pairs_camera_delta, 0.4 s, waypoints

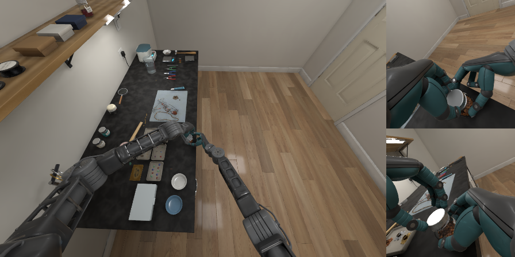R -17 70 844, -89 6 46, 22 -82 53, 41, tips 16 13 125, 24 70 126, 7 69 126, -10 43 56. L -28 46 803, 0 54 84, -54 71 -46, 37, tips 15 -21 124, 21 -72 125, 4 -72 125, -12 -73 122. Base. Head 13 57. Camera 770, 0 -55 -84

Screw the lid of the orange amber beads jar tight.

R: position x=+1 y=+2 z=+1 rotation rx=-0.1 ry=+0.1 rz=+0.0 grip=-15 thumb thumb_x=+3 thumb_y=+46 thumb_z=-15 index index_x=-3 index_y=-24 index_z=-8 middle middle_x=-2 middle_y=-23 middle_z=-9 ring ring_x=+0 ring_y=+0 ring_z=+0 | L: position x=-1 y=+1 z=+1 grip=-1 thumb thumb_x=+0 thumb_y=+0 thumb_z=+0 index index_x=-1 index_y=+0 index_z=+0 middle middle_x=+0 middle_y=+5 middle_z=+0 ring ring_x=+0 ring_y=+8 ring_z=+0 | base forward=+0 left=+0 turn_left=+0.0
